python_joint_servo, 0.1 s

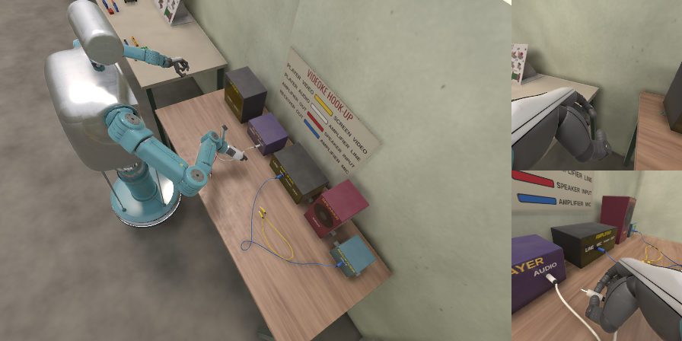R joints 56 60 -78 113 10 -81 151, 529 -346 63, 55 17 -81, 30 -95 0, 0, tips 18 35 106, 19 55 108, 7 45 63. L joints 20 59 -33 128 11 -65 115, 501 274 116, 45 -45 -77, -71 -71 0, 15, tips 17 -26 107, 17 -68 108, 6 -43 74. Torso joints 291. Base. Camera 81 -941 1196, 35 37 -86, 85 -51 13
right.servo_j([0.979, 1.043, -1.367, 1.973, 0.183, -1.406, 2.633])
right.gripper.move(0.000)
right.move_thumb(0.018, 0.035, 0.106)
right.move_index(0.019, 0.055, 0.108)
right.move_middle(0.007, 0.045, 0.063)
left.servo_j([0.341, 1.022, -0.569, 2.228, 0.186, -1.136, 2.010])
left.gripper.move(0.015)
left.move_thumb(0.017, -0.026, 0.107)
left.move_index(0.017, -0.068, 0.108)
left.move_middle(0.006, -0.043, 0.074)
torso.move(0.291)
base.move(0.000, 0.000, 0.000)

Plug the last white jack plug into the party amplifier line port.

right.servo_j([0.974, 1.111, -1.354, 1.870, 0.203, -1.276, 2.636])
right.move_thumb(0.018, 0.038, 0.104)
right.move_index(0.019, 0.050, 0.105)
left.servo_j([0.344, 1.022, -0.568, 2.229, 0.187, -1.139, 2.009])
left.move_middle(0.007, -0.044, 0.074)
torso.move(0.290)
